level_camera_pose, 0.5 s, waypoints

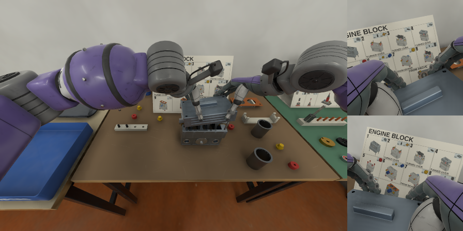R 169 259 313, -43 90 -2, -2 1 100, 96, tips 16 -12 123, 21 106 124, 4 105 126, -12 105 123. L 83 259 310, 43 90 0, 1 0 -100, 96, tips 15 11 123, 21 -99 126, 4 -103 127, -13 -102 123. Base. Head 0 45. Camera 1264, 0 71 71, 100 0 0
R542565328457590498498501600096t500500500i500500500m500500500r500500500 L521565327543590500501500400096t500500500i500500500m500500500r500500500 B500500500 E500500

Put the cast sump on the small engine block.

R543565328457590498498501600096t500497499i500504498m500504499r500504498 L521565328543590500501500400096t500504498i500497499m499496499r500497499
